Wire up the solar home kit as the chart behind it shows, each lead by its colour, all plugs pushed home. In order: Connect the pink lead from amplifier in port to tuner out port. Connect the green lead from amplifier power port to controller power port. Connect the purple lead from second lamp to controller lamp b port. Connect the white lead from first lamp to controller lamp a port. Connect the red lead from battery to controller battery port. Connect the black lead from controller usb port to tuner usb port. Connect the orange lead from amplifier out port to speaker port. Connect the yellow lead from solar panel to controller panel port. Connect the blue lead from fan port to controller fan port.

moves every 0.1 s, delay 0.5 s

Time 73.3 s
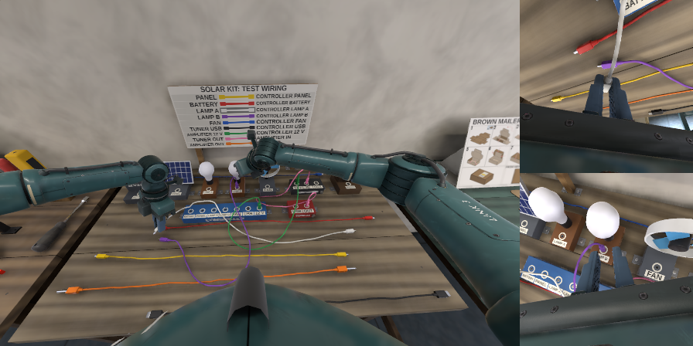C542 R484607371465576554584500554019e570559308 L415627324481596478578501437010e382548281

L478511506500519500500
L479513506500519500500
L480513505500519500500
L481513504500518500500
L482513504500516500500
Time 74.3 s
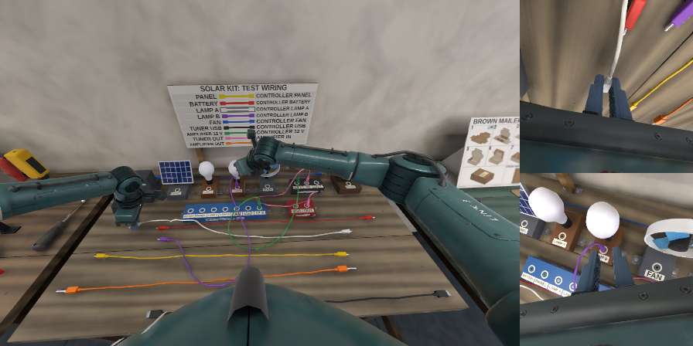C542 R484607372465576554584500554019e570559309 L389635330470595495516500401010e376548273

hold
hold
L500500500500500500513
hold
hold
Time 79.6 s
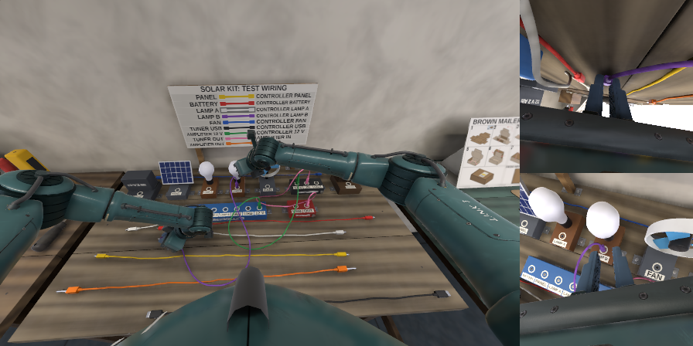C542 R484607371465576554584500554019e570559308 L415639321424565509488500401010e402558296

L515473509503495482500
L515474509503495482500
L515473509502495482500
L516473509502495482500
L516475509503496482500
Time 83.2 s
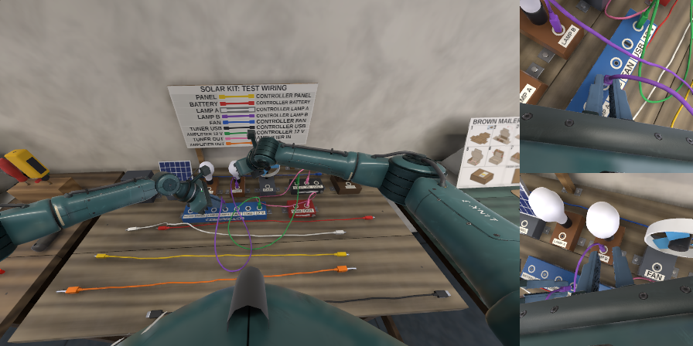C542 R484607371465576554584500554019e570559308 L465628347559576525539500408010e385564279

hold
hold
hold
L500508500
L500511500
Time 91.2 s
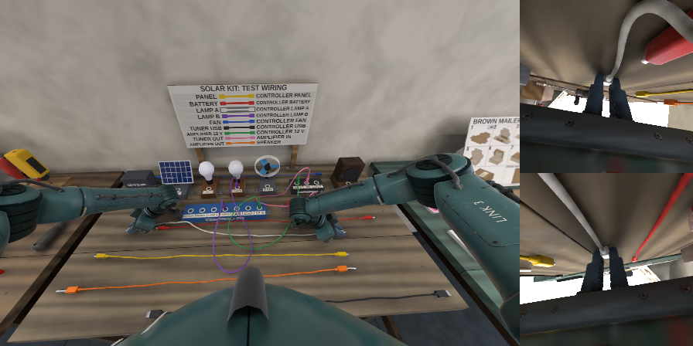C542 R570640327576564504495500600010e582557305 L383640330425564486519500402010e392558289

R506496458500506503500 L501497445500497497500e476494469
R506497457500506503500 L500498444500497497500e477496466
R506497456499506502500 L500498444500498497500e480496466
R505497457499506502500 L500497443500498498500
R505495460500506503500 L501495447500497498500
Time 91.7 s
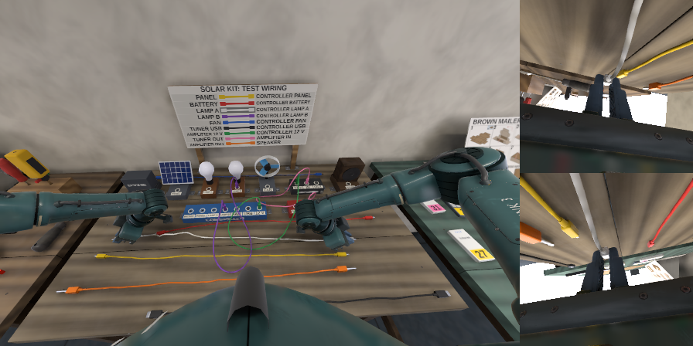C542 R572633315575566501500499600010e589552303 L383632315426566486519500402010e381551280

R503487469500505503500 L501489458500497498500
R498479482500504502500 L503481473501498497500
R487473499502504504500 L507474495502498496500
R477472513504505506500e493476509 L512471515503498494500
R467476521507507509500e485473514 L518475528504497491500
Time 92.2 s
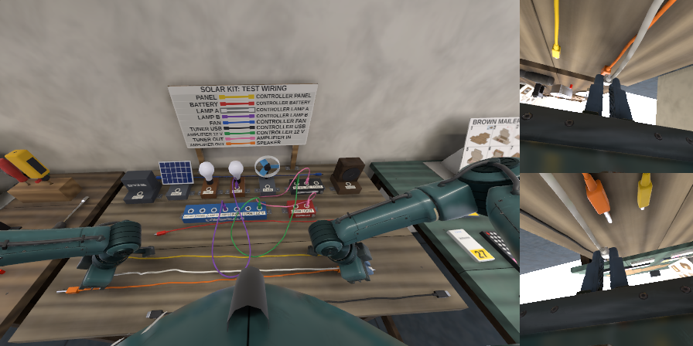C542 R574631291571570493510500599010e598553297 L383631285431570484523500403010e369549261

R458481524509508511500e483481514 L522480534506496488500
R455484523509508512500e484489512 L524483536508496486500
R456485523509508512500e484491511 L524483536508496486500
R456485524509508513500e484492510 L524484535508496486500
R455485524509508513500e483491509 L524485536508496486500
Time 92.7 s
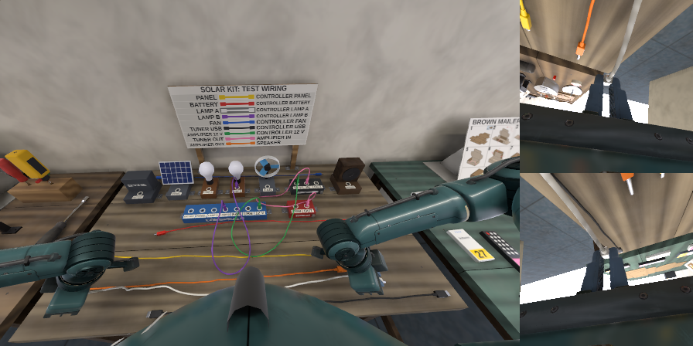C542 R569620285564576490519497598010e602548296 L386620276437576484527502404010e364545248

R455488524510509513500 L524488536508496487500
R454491524510509513500 L524492537507496487500
R453495525510508513500 L525496539508496486500
R454499524509508512500 L524500539508496486500
R453501524509508512500 L524501539508496486500e507498515
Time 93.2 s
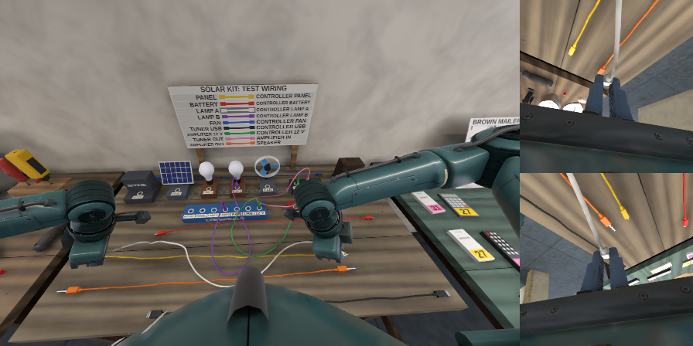C542 R546610298545589496536486592010e593540302 L399610294458590490535506407010e366541253

R453501525510508513500 L524501539508496486500
R452501526510508513500 L524501539508496487500
R452501526510508513500 L525501539508496487500
R452501526510508513500 L525501540508496486500
R453501526510508513500 L524501540508496486500
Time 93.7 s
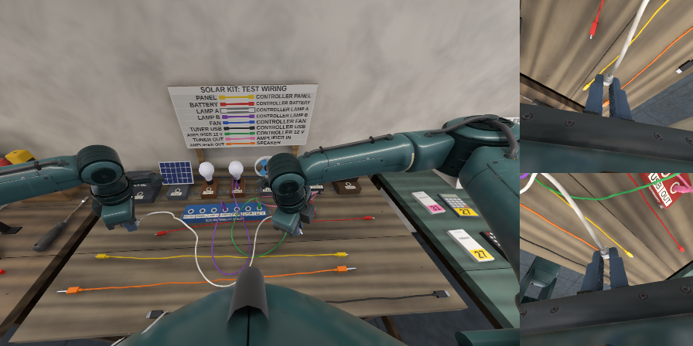C542 R521606312524597507554481582010e581540308 L412606315483598501544509411010e369540262

R452501525510508513500 L524502539508495486500
R452501525510509513500 L525501539508495486500e512506517
R452502526510509513500 L525501540508496486500
R453502526510508513500 L524502539508496487500
R454503525510508513500 L520507535508496487500
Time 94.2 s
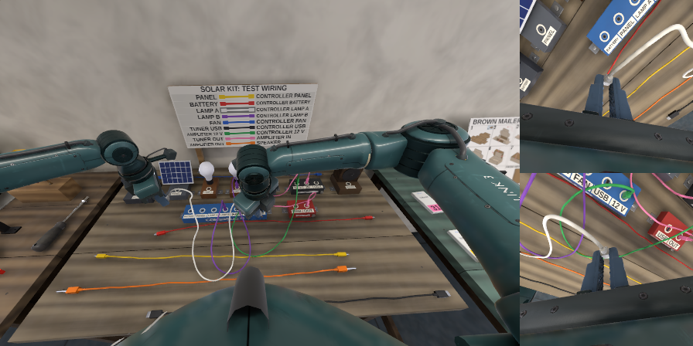C542 R496606326504597522570481569010e567543311 L426606336507599515553509416010e374540271

R459507522510508513500e472511496 L516514529508496487500
R470517516510508512500 L509523522508496487500
R482528510510508512500 L504530516507496488500
R492535504508506509500 L500533511505497492500
R498535502505504506500 L499530509503498496500
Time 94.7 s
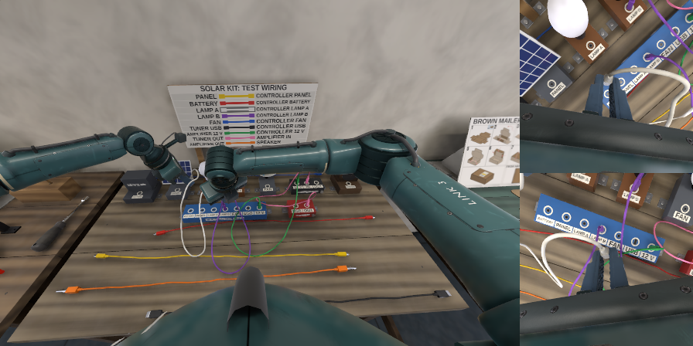C542 R470606340487591540583488554010e551549312 L439606357530591529562505422010e381544280

R500528500503502503500 L499523506502499498500
R501519499 L499515504
R501509499 L500507502
L500503500
hold
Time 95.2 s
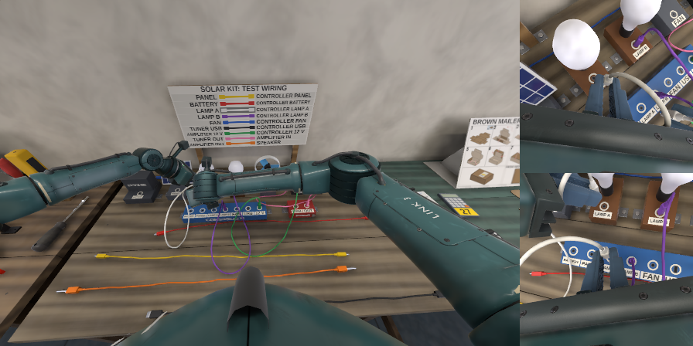C542 R456617347476579557592499540010e542559309 L444619369546578542568500426010e384556282

R500500500
L500500500
R500505501 L499503504
R500509502e498501499 L497507508
R500511502 L497508507
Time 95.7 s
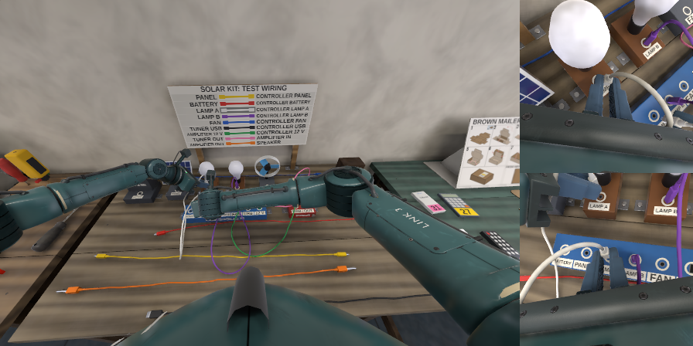C542 R456626347475576560592500539010e541565307 L444626371547576544568500427010e386561282

R500508501 L499507503
R500508499 L500507501
R500507500 L500507500
R500508500 L500508500
R500508500 L500508500
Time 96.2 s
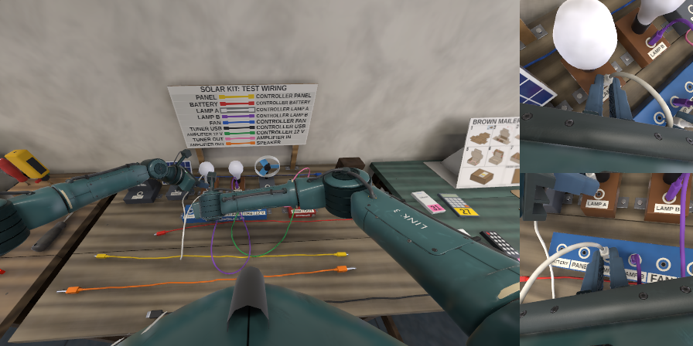C542 R456628348475576560592500539010e541566307 L443628373547577544568500427010e388562283

hold
R500506500 L499506499
hold
R500506500
hold
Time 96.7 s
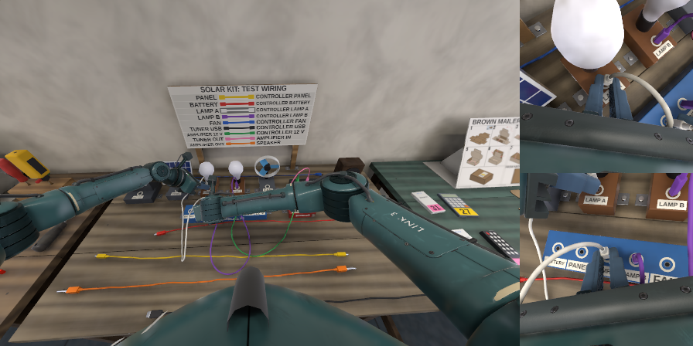C542 R456632348475576560592500539010e540568306 L443631374547576545568500427010e389564284

R500509500 L500508499
R500511500 L500511499e503500503
R500513500 L500513499
R500515500 L500514499
L500514499
L500513499
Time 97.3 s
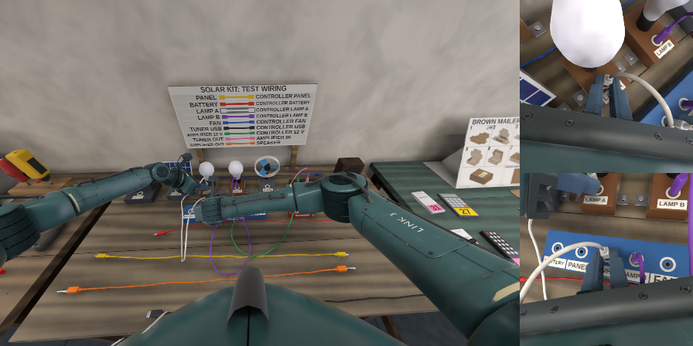C542 R456632348475576560592500539010e540568306 L443631374548576545568501427010e389565284

R500508500 L500507499
R500504500 L500503499
R500502500 L500501499
R500501500 L500499499
R500500500
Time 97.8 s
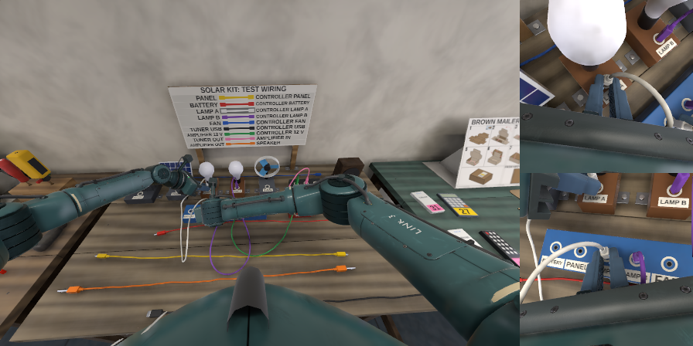C542 R456633349475575561592499539010e539569306 L443633375547575545568501427010e390565285

hold
hold
R500500500500500500510 L500499499499501500510
R500500500500500500509 L500499499499501500509
L500499499500500500500
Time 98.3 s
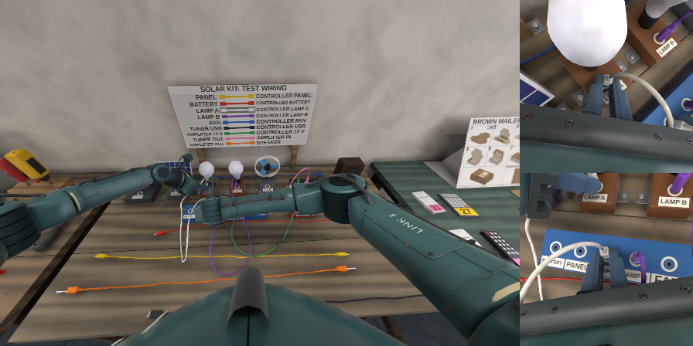C542 R456633348475576560592500539010e540569306 L443632374547576544568500427010e390564284

hold
R501497499 L499498500
R502492496 L497493498
R504483492e506488506 L495485495
R506475488 L491478492
R510472486498498498500 L489474489499501502500
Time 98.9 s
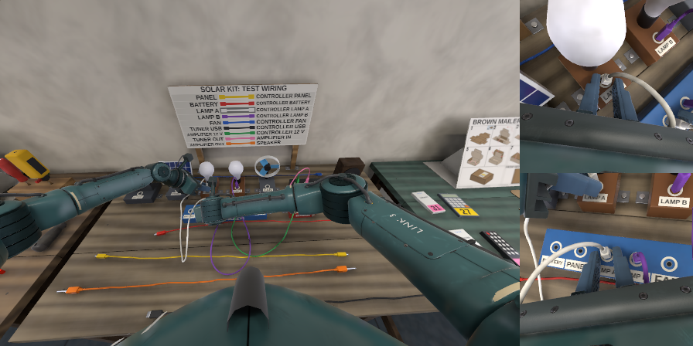C542 R456633348475576560592500539019e540569306 L443632374547577543568500427019e390564285

R516473487496496494500 L487474487498502505500
R521476488494494490506 L486476485496503508506
R525479489493492488500 L485479483495504511500
R528480490492491487500 L484480482494505513500e493477497
R529480490491490486500 L485481482493506514500
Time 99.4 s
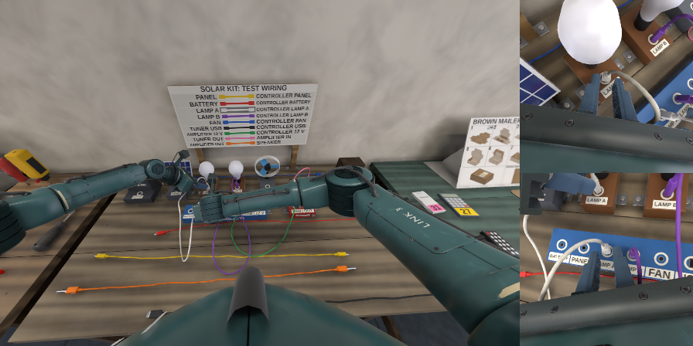C542 R458626345475576560592500539019e543564308 L441626372547577544568500427019e386561282

R530484489491490485500e513477503 L484483481493506515500
R530490488491490485500e511479502 L483488480494506515500
R532497488491491486500 L482494479494505515500
R533502488491491486500 L481500479493505514500
R533505488491491486500 L481504478493505514500
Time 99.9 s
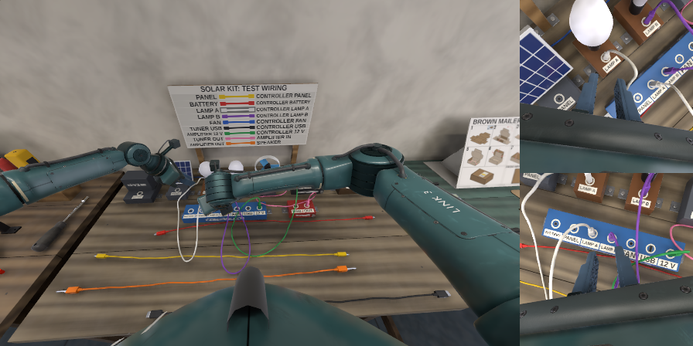C542 R469613338483586548586489550025e552553311 L433613363536586536563506422025e380550278

R533506489492491486500 L480506477493506515500
R534506488492490486500 L480506476493506515500
R534506488491490485500 L481505477494505515500
R533505488491491486500 L481506477494505514500
R533505488492491486500 L480506477493506514500e498495498
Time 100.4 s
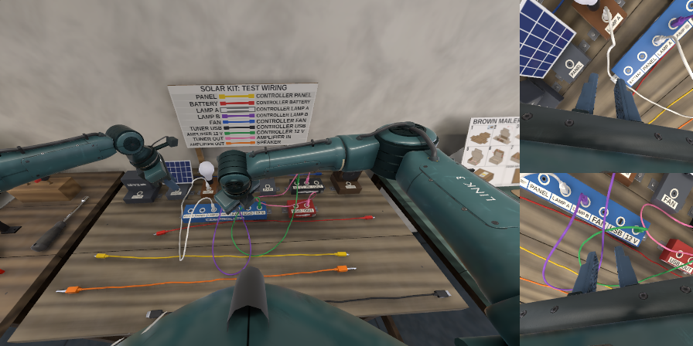C542 R486608331499595531571479567025e560544312 L424608352513597522552512415025e378542276

R533505488492491486500 L480505477493506515500e498495499
R533505488492491486500 L481505477494505515500
R533506488492491486500 L481506477494505515500
R533505488491491486500 L481506477494505514500
R532505488491491486500 L481506477493505514500
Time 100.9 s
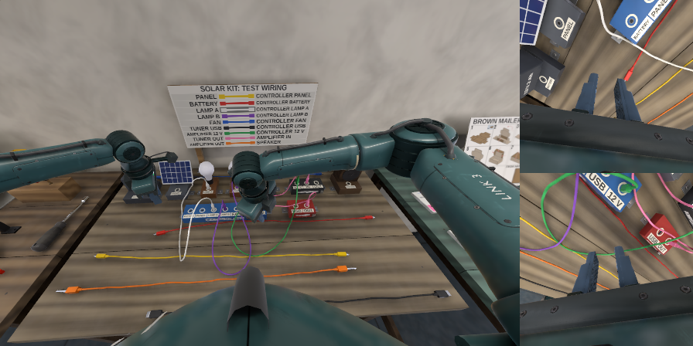C542 R504611325520596517552475582025e566543312 L413611340488599511539515409025e376541274

R532507488492491486500 L481507478493506515500
R531510489492491486500e501500500 L483510479494506515500
R530513489492491486500e494494502 L484513480494505515500e503504505
R529515490492491486500e490495503 L484516480493505515500e505505507
R528516490491491486500 L484516482494505515500e506507508
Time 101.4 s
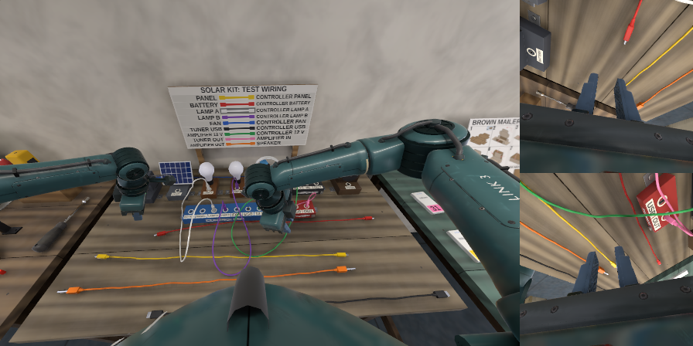C542 R522615318542591508530478593025e570543311 L402615327462593503526513404025e375541273

R527518490492491487500 L485518482494505514500e506509508
R524519491493492488500 L487519484495505512500
R518518493494494491500 L490517488496504509500
R510514496497496494500 L494514493497502505500
R504509498 L497509496
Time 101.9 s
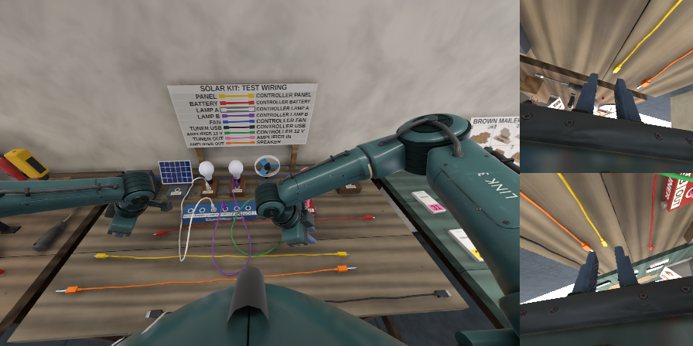C542 R538620312563578504509488599025e569541311 L393620316438579497513507401025e376542274

R501504500 L500504499500500501500
R500501500
hold
hold
R508503501499501500500 L492503500500501500500
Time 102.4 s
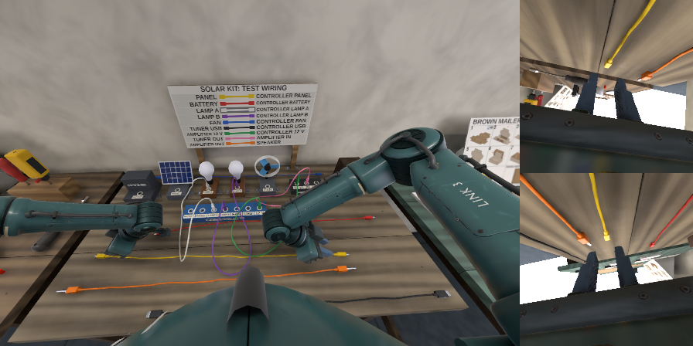C542 R549629307576565504495500600025e566548311 L387629309424565496505500400025e379547277

R516507502499502500500 L483507499500502500500
R523510502500503500500 L477510498500503500500e490505485
R526512502500503500500 L473512498500503500500e487507480
R523513502500503500500 L475512498500503500500e489509481
R519512502500503500500 L480512498e492508485
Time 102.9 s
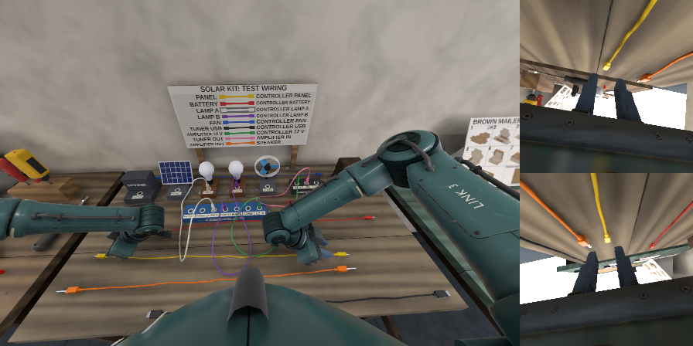C542 R550630307576564504495499600025e566548311 L387630309423564496505500400025e379548278

R512512501 L488512499
R505512500 L494512500500501500500
R502510500 L498510501
R501507501 L498508500
R501504500
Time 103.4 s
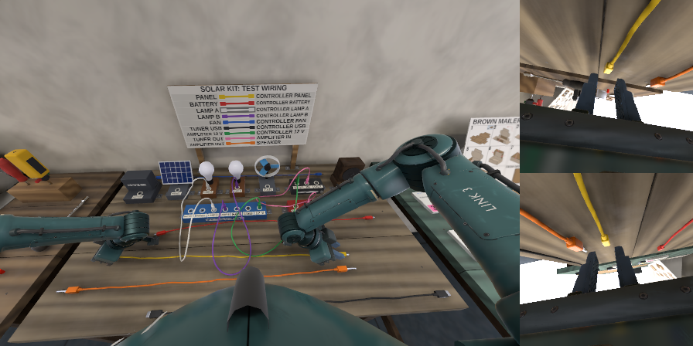C542 R561635308577564500500500600025e574550309 L375635308423564500500500400025e374551270

hold
hold
hold
R500502500500500500475 L500502499500500499475
hold
